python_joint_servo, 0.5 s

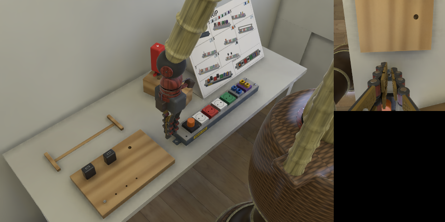R joints -46 14 47 99 3 19 -63, 342 335 75, 0 2 -100, 96 29 0, 8. Torso joints 260. Base. Camera -268 649 879, 62 -31 -72, -44 -90 0
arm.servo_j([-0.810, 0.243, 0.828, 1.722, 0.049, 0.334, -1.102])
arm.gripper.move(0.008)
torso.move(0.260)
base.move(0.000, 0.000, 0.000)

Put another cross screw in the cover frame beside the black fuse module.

arm.servo_j([-0.727, 0.242, 0.849, 1.739, 0.021, 0.300, -1.158])
arm.gripper.move(0.000)
